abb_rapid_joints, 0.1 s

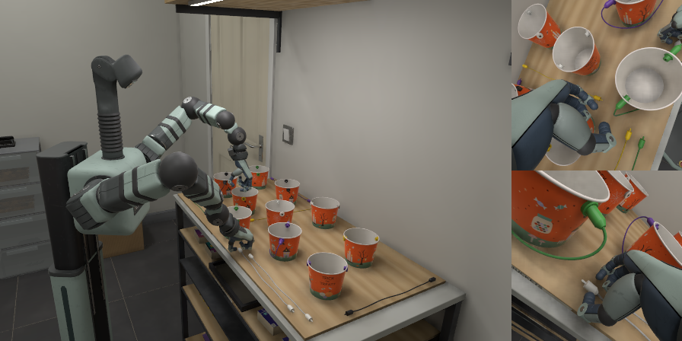R joints 122 19 47 118 25 17 -23, 457 -7 16, -9 15 -98, 88 47 -1, 13, tips 14 21 90, 14 58 91, 6 36 62, -8 33 56. L joints 141 43 55 110 69 -29 -18, 427 203 153, -48 -17 -86, -87 -3 49, 14, tips 14 -21 91, 14 -58 92, 6 -36 62, -9 -34 55. Torso joints 705. Base. Camera 527 -1122 677, -2 95 -32, 100 3 2
T_ROB_R: MoveAbsJ [121.5,19.2,46.5,118.5,25.0,17.3,-23.3], vmax, fine, tool0;
T_ROB_R: g_MoveTo 13.5;
T_ROB_R: Set_thumb [14.2,21.2,90.3];
T_ROB_R: Set_index [14.2,58.3,91.3];
T_ROB_R: Set_middle [5.5,36.4,62.4];
T_ROB_R: Set_ring [-8.1,33.4,55.8];
T_ROB_L: MoveAbsJ [140.8,43.1,54.5,110.5,69.0,-29.5,-18.3], vmax, fine, tool0;
T_ROB_L: g_MoveTo 13.6;
T_ROB_L: Set_thumb [14.1,-20.8,90.6];
T_ROB_L: Set_index [14.1,-57.8,91.7];
T_ROB_L: Set_middle [5.5,-36.3,62.0];
T_ROB_L: Set_ring [-8.5,-33.9,55.3];
Set_torso [705.2];
Set_base [0.0,0.0,0.0];

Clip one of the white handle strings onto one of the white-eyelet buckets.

T_ROB_R: MoveAbsJ [120.7,19.2,46.2,118.4,24.6,18.1,-23.8], vmax, fine, tool0;
T_ROB_R: g_MoveTo 13.8;
T_ROB_R: Set_thumb [14.5,20.7,90.6];
T_ROB_R: Set_middle [5.5,36.4,62.6];
T_ROB_R: Set_ring [-8.1,33.4,55.9];
T_ROB_L: MoveAbsJ [140.9,43.1,54.6,110.4,69.1,-29.6,-18.4], vmax, fine, tool0;
T_ROB_L: g_MoveTo 14.2;
T_ROB_L: Set_thumb [14.2,-20.8,90.6];
T_ROB_L: Set_index [14.2,-58.4,91.2];
T_ROB_L: Set_middle [5.6,-36.3,62.1];
T_ROB_L: Set_ring [-8.5,-33.9,55.4];
